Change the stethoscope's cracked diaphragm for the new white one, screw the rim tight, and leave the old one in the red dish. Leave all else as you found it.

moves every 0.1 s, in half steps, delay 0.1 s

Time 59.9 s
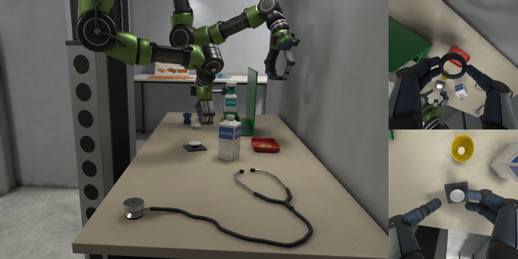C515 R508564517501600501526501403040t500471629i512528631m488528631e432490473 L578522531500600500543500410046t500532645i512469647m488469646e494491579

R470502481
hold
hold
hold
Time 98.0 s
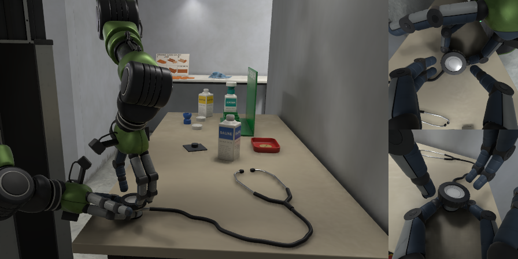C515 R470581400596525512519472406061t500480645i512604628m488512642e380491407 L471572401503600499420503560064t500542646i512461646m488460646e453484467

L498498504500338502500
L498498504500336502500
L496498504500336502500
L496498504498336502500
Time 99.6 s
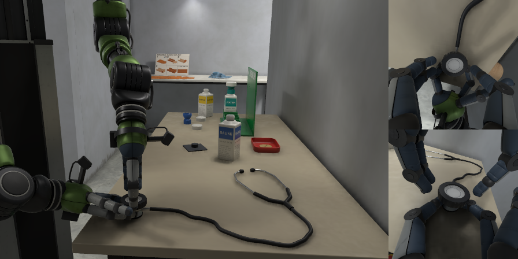C515 R470581400596525512519472406061t500480645i512604628m488512642e380491407 L470573401498600502519502402064t500542646i512461646m488460646e440491496

hold
L500502502498500498500t500498500i500502501m500502501
L500506500t500495500i500505501m500505501
L500508500498500496500i500505500m500505500
L498508500t500495500i500505500m500505500
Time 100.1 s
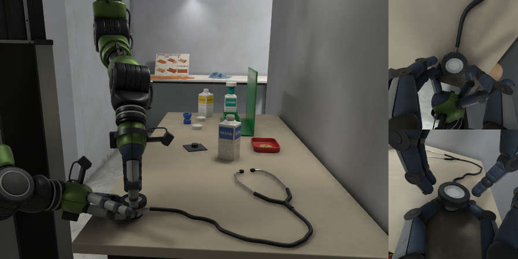C515 R470581400596525512519472406061t500480645i512604628m488512642e380491407 L470574401499600501519501402057t500538646i512464647m488464647e440491496

L498506500498500498500t500495500i500505500m500505500
L498504500498500498500t500495500i500505500m500505500
L500502502498504498500t500500499i500505500m500505500
L500502502500512500500t500501500i500505500m500505500
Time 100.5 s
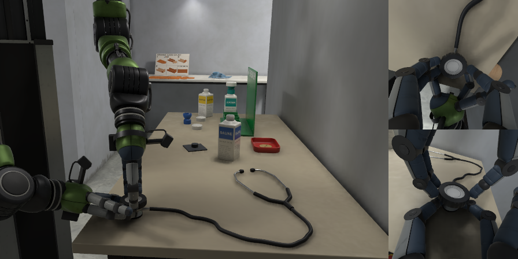C515 R470581400596525512519472406061t500480645i512604628m488512642e380491407 L470574401501600500519500402049t500535646i512469647m488469647e440491496

L500500504500536500500t500496499i500502499m500502499
L500500502500562500500t500489498i500504499m500504499
L500500502500592500500t500484497i500507498m500507498
L500500500500612500500t500484497i500509498m500508498
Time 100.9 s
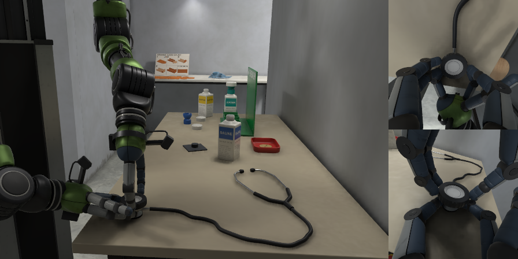C515 R470581400596525512519472406061t500480645i512604628m488512642e380491407 L471574401501600501493501400047t500534645i512470646m488470646e441491494

L500500500500630500500m500509498
L500500500498642502500t500486497
L500500500498652502500
L502500500500656502500
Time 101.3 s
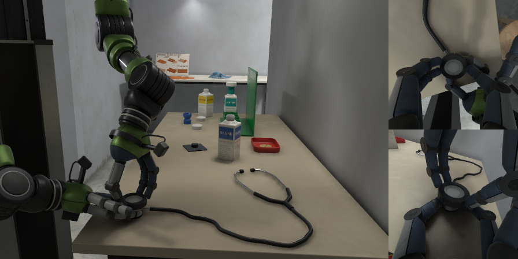C515 R470581400596525512519472406061t500480645i512604628m488512642e380491407 L471575401502600500429501430046t500533645i512471646m488470646e446490486

L500498498500658502500
L502498500502658502500
L500498500502658502500
L500498500502658500500
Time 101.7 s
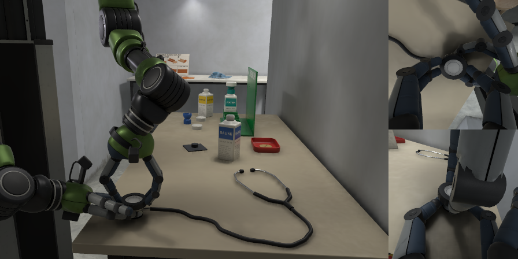C515 R470581400596525512519472406061t500480645i512604628m488512643e380491407 L471575401501600498400501507046t500533645i512471646m488470646e453486472

L500498500502658500500
L500498500504658500500
L498498500504658498500
L498498500502658498500
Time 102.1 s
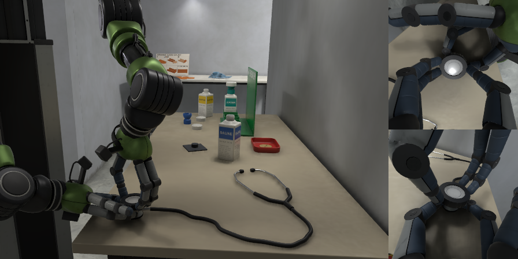C515 R470581400596525512519472406061t500480645i512604628m488512643e380491407 L471575400499600498439501579046t500533645i512470646m488470646e454481460

L498498500502658498500
L498498502502658498500
L498498502500658496500
L498498502500658496500
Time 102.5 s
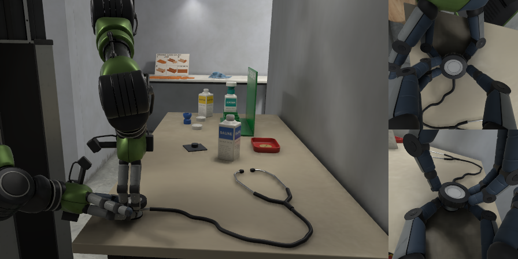C515 R470581400596525512519472406061t500481645i512604628m488513643e380491407 L470575400498600500518501598046t500533645i512470646m488470646e449481459

L498498502500658496500
L498498504500658498500
L498498504500660498500
L500500504498660498500
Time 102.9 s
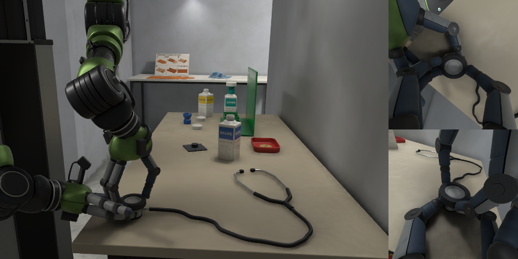C515 R470581400596525512519472406060t500481645i512604628m488513643e380491407 L470575400498600501585501552046t500533645i512470646m488470646e444486470

L500498504498660498500
L500498504496658498500
L500498504496654498500
L500498504496646498500
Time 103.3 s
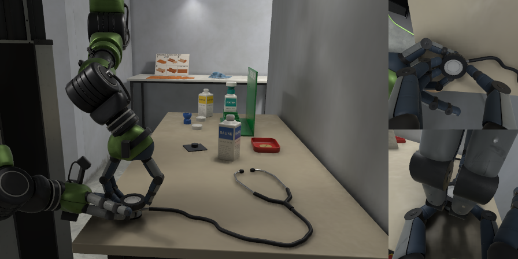C515 R469581400596525512519472406060t500481645i512604628m488513643e380491407 L470575401498600502596502471046t500533645i512470646m488470646e441490485

L502498504496634498500
L502498504494618497500
L502498502494596497500
L502498500494562497500
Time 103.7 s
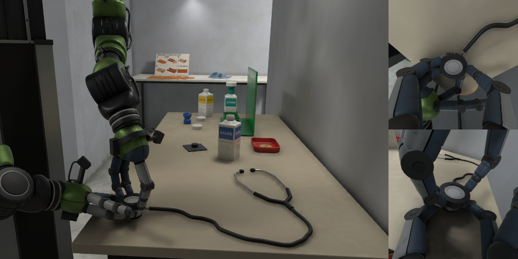C515 R470581401596525513520472406061t500481645i512604628m488513643e380491407 L470575401500600502557501418046t500533645i512470646m488470646e440491494

hold
hold
hold
L500500502500502500500
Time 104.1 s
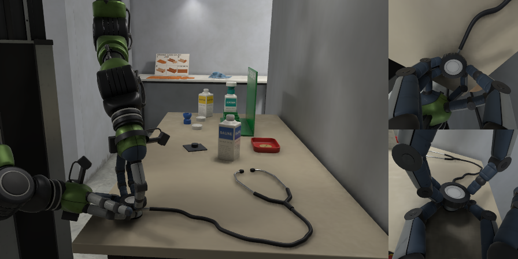C515 R470581400596525512519472406060t500481645i512604628m488513643e380491407 L471575401501600500545500411046t500533645i512470646m488470646e440491495

hold
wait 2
Lt500491499i500506499m500506499
L498498502t500498500i500501500m500501500
Lt500501500i500499500m500499500
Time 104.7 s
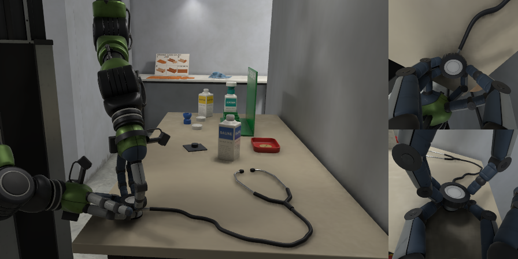C515 R470581400596525512519472406060t500481645i512604628m488513643e380491407 L471575401501600500544500410049t500535645i512469646m488469646e440491495

Lt500502500i500497500m500498500
Lt500503500i500496500m500496500
Lt500505500i500493500m500493500
Lt500507500i500492500m500492500
Lt500504500
hold
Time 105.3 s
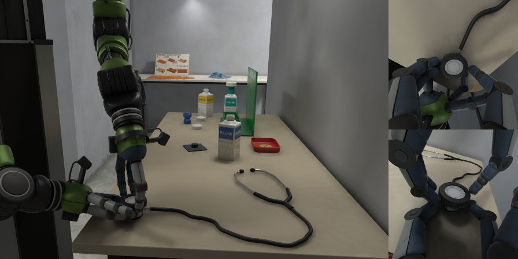C515 R470581400596525512519472406060t500481645i512604628m488513643e380491407 L470575401501600500544500410062t500541645i512462646m488462646e440491495

hold
hold
L500498502500498500500
L498494502500494500500
L498492502500486500500
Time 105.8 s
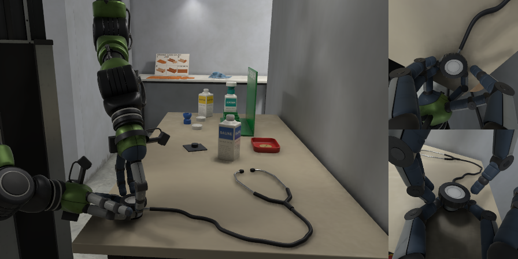C515 R470581400596525512519472406060t500481645i512604628m488513643e380491407 L471574401501600500545500411064t500542645i512460646m488460646e440491495

L498490502500472500500
L498488502500448500500
L498486500500422500500
L498488500500394500500
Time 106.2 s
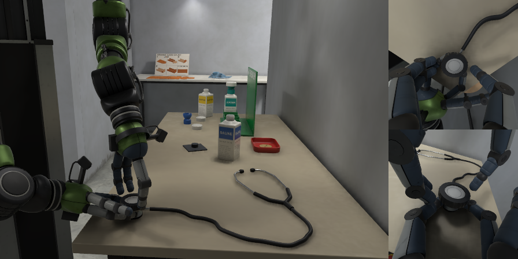C515 R470581400596525512519472406060t500481645i512604628m488513643e380491407 L470573401500600501564501423064t500542645i512460646m488460646e440491494

L500490498500370500500
L500494498500354498500
L501494494498344498500
L500496496500340496500
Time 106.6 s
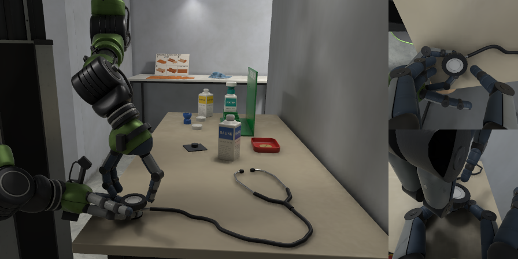C515 R470581400596525512519472406060t500481645i512604628m488513643e380491407 L470572401499600501599501485064t500542645i512460646m488460646e441490485

L500496496500340498500
L500498498502340498500
L500498500502340500500
L502498502502340500500
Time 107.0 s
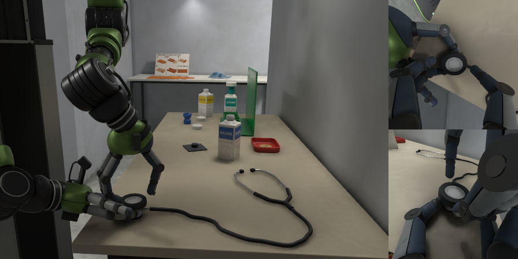C515 R470581400596525512519472406060t500481645i512604628m488513643e380491407 L470572400499600499576501565064t500542645i512460646m488460646e444486469

L502496502502340500500
L504496502504340500500
L504496504504340502500
L504498504502340502500
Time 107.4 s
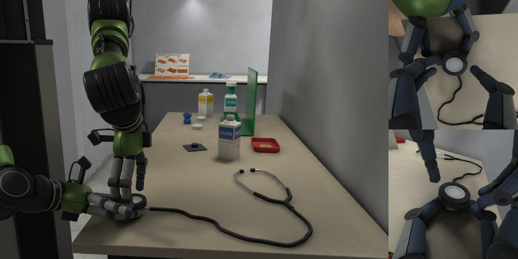C515 R470581400596525512519472406060t500481645i512604628m488513643e380491407 L470572400500600499499501600064t500542645i512460646m488460646e450481459

L503498506502340502500
L502498504502340500500
L501498506502340502500
L499498506500340502500
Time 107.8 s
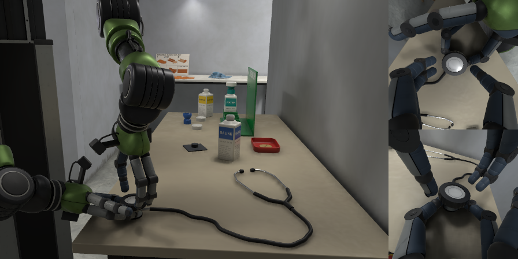C515 R470581400596525512519472406060t500481645i512604628m488513643e380491407 L471572400501600499424501565064t500542645i512460646m488460646e454482463

L499498508500340502500
L497496506500340502500
L495496506500344502500
L495498506500360502500
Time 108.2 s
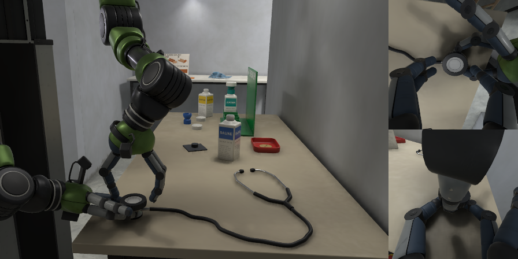C515 R470581400596525512519472406060t500481645i512604628m488513643e380491407 L471572400501600500401501485064t500542645i512460646m488460646e451487476

L496500504498384502500
L498504504498416502500
L498504502498442500500
L498504502498466500500
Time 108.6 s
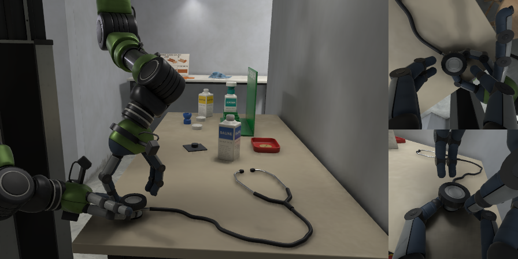C515 R470581400596525512519472406060t500481645i512604628m488513643e380491407 L471572401500600500423500436064t500542645i512460646m488460646e447490485

hold
hold
L500500502500498500500
hold
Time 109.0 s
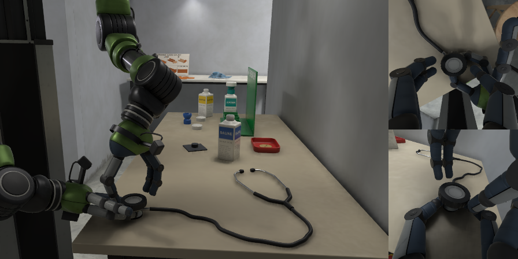C515 R470581400596525512519472406060t500481645i512604628m488513643e380491407 L471573401500600500428500430064t500542645i512460646m488460646e446490486

L500500502
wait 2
L498502502t500495500i500505500m500505500
L498506502
L498508500t500495500i500505500m500505500
L500508500t500495500i500505500m500505500
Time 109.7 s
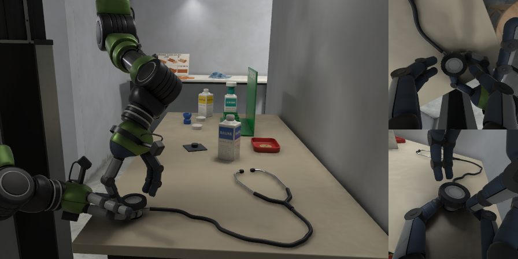C515 R470581400596525512519472406060t500481645i512604628m488513643e380491407 L471573401500600500428500430057t500538645i512464646m488464646e446490486

L500506500t500495500i500505500m500505500
Lt500495500i500505500m500505500
L500504502500504500500t500501500i500505500m500505500
L500502502500512498500i500505500m500500501
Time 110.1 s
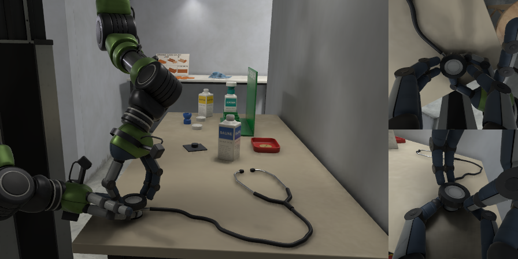C515 R470581400596525512519472406060t500481645i512604628m488513643e380491407 L471574400500600500428500430049t500534645i512469646m488469647e446490485

L500502500500536498500t500499500i500499500m500501500
L498500500500562500500t500493499i500502499m500503499
L500500498500596500500t500487498i500505499m500508498
L500500500502622500500t500485497i500510498m500510498
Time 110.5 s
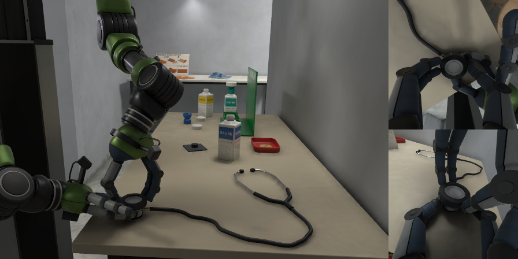C515 R470581400596525512519472406060t500481645i512604628m488513643e380491407 L471575400501600500416500446048t500535645i512470646m488469647e449489481

L500498498500640500500m500510498
L500498500502648500500t500486497m500510498
L498498500502650500500
L498498500502650500500
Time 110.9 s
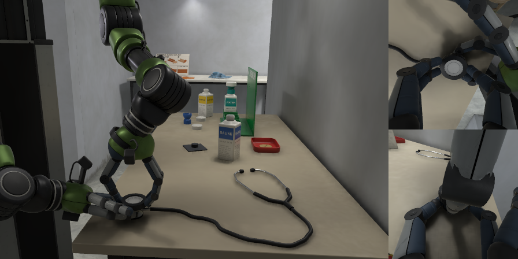C515 R470581400596525512519472406060t500481645i512604628m488513643e380491407 L471575400501600499401501517046t500534645i512471646m488470646e454484468

L498498500502652500500
L498498500502652500500
L498498500502652500500
L498498500502652498500
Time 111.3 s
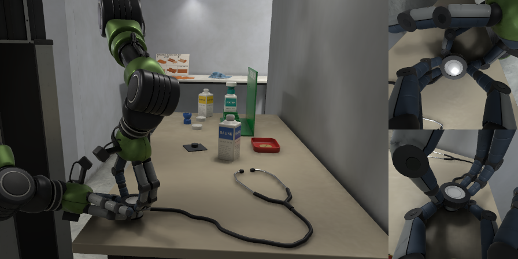C515 R470581400596525512519472406060t500481645i512604628m488513643e380491407 L471575400500600499444501583046t500534645i512471646m488470646e454480458

L498498502500652498500
L496500502500654498500
L496498502500654498500
L498498502500654498500
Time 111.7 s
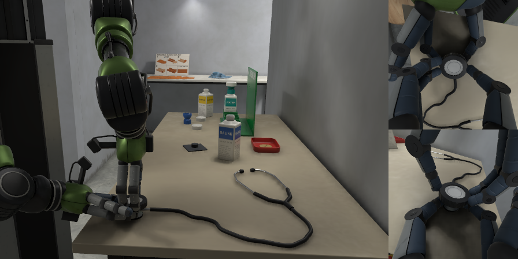C515 R470581400596525512519472406060t500481645i512604628m488513643e380491407 L470575400499600499522501598046t500533645i512471646m488470647e448482460

L498498502500652498500
L498500502498652498500
L498500504498654498500
L498498504498654498500
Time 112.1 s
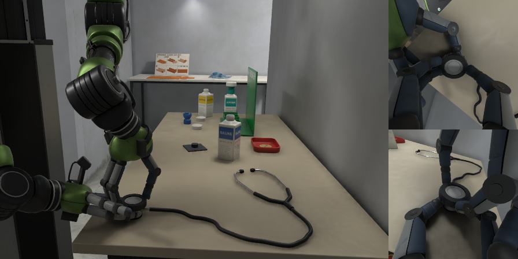C515 R470581400596525512519472406060t500481645i512604628m488513643e380491407 L470575400498600500586502551046t500534645i512471646m488470646e443487472

L500498504498654498500
L500498502498650498500
L500498502496632498500
L500498502496608498500
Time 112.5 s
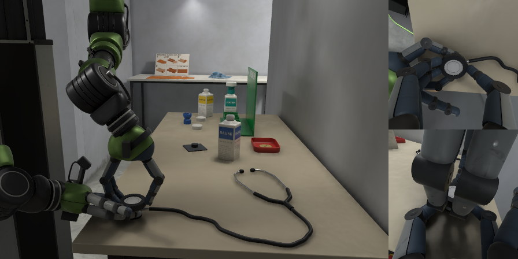C515 R470581400596525512519472406060t500481645i512604628m488513643e380491407 L470575400498600502596502472046t500533645i512471646m488470646e441490486

L500498502496570498500
hold
hold
hold
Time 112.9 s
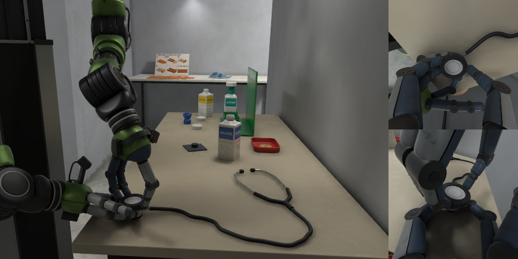C515 R470581400596525512519472406060t500481645i512604628m488513643e380491407 L470575400500600501579501438046t500533645i512471646m488470646e441491491

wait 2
Lt500490498i500507499m500507499
Lt500497500i500502500m500502500
Lt500501500i500499500m500499500
Lt500502500i500498500m500498500
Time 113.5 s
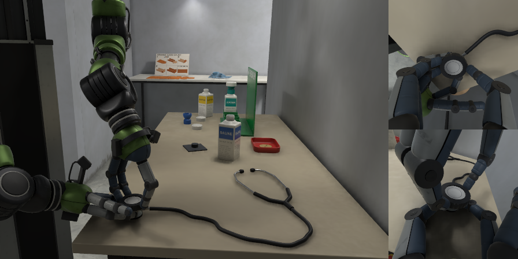C515 R470581400596525512519472406060t500481645i512604628m488513643e380491407 L470575400500600501578501438047t500534645i512470646m488469647e441491491

L500498502t500503500i500497500m500497500
Lt500504500i500496500m500496500
L500498502t500507500i500492500m500492500
Lt500504500
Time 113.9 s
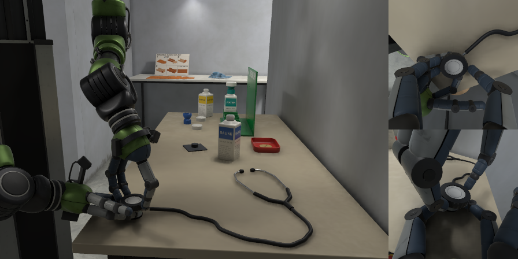C515 R470581400596525512519472406060t500481645i512604628m488513643e380491407 L470575400500600501578501438055t500538645i512467646m488466647e441491491

hold
Li500497500
hold
L498496502
L498494502500496500500
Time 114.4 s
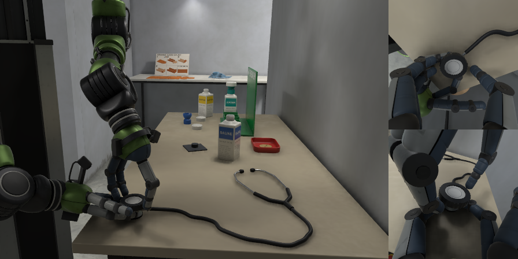C515 R470581400596525512519472406060t500481645i512604628m488513643e380491407 L470575400500600501578500438064t500541645i512460646m488460647e441491491

L498492502500488500500
L500490500500478500500
L500488500500458500500
L498486500500436500500
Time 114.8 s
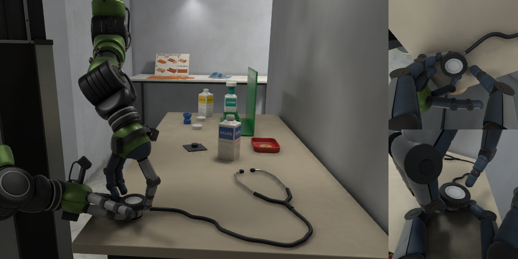C515 R470581400596525512519472406060t500481645i512604628m488513643e380491407 L470573400500600501584501446064t500541645i512460646m488460647e441491490

L498490500500406500500
L498492500500382500500
L500496498500366498500
L500496498500360498500
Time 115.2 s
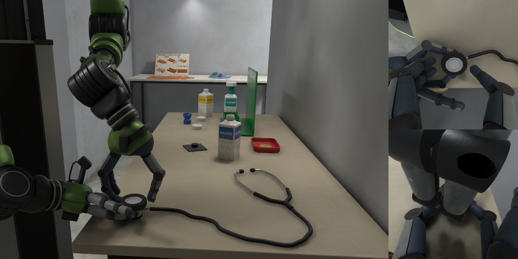C515 R470581400596525512519472406060t500481645i512604628m488513643e380491407 L470572400498600500600502499064t500541645i512460646m488460647e441489482

L500496498502358498500
L500496500502356498500
L502496502502356500500
L502498502502356500500
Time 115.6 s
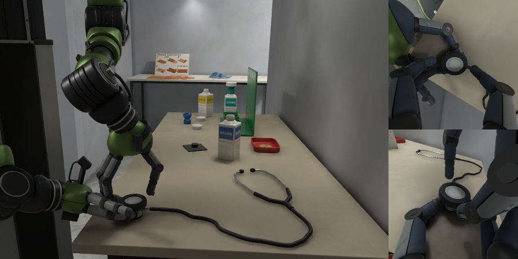C515 R470581400596525512519472406060t500481645i512604628m488513643e380491407 L470572400499600499572501569064t500541645i512460646m488460647e444485468

L504498502502356500500
L502500502502358500500
L504502502502372500500
L502502504502394500500
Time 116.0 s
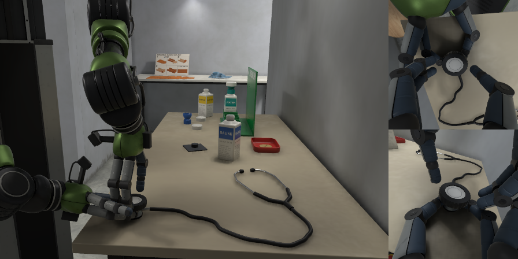C515 R470581400596525512519472406060t500481645i512604628m488513643e380491407 L470573400500600499505501600064t500541645i512460646m488460647e450481459

L502502504502424500500
L500502504502450500500
hold
hold
